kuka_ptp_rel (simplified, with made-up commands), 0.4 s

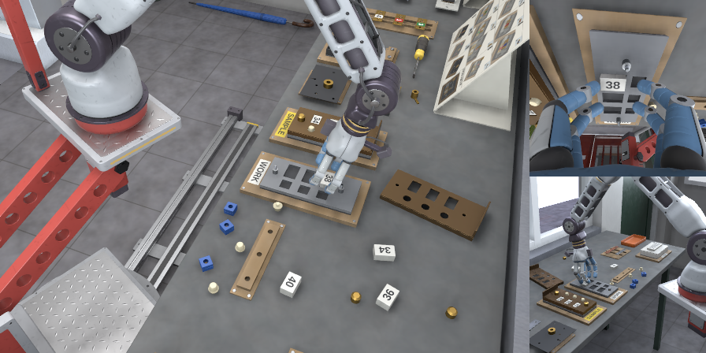R joints 60 45 102 1 50 90, 506 -425 58, -14 26 -96, -87 -49 0, 52, tips 18 -32 147, 18 36 146, -18 31 146, -18 -31 146. Torso joints 459. Base. Camera -115 -864 830, 49 49 -72, 71 -70 1

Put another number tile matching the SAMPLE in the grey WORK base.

PTP_REL {A1 3.87, A2 -1.29, A3 -3.36, A4 -9.51, A5 -4.85, A6 -36.97}
GRIP(50.7)
SET_thumb({thumb_x 0.0, thumb_y -0.9, thumb_z 0.0})
SET_index({index_x 0.0, index_y 0.6, index_z 0.0})
SET_middle({middle_x 0.0, middle_y 2.2, middle_z -0.2})
SET_ring({ring_x 0.0, ring_y -2.3, ring_z -0.2})
